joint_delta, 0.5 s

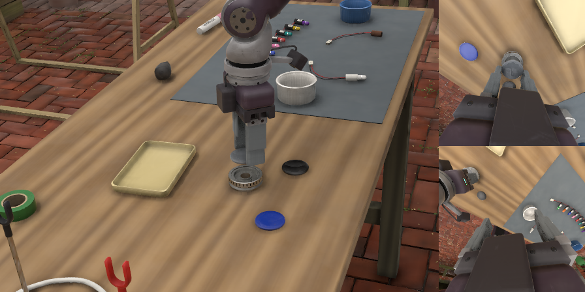R joints 9 16 34 97 0 33 -9, 421 -250 248, 0 0 -100, 0 -100 0, 94. L joints -33 81 2 53 -1 42 29, 516 -103 62, 4 0 -100, -8 -100 0, 44. Torso joints 877. Camera 873 713 592, -30 -81 -50, -92 39 -7

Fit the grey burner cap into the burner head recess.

L499553496456500493501491
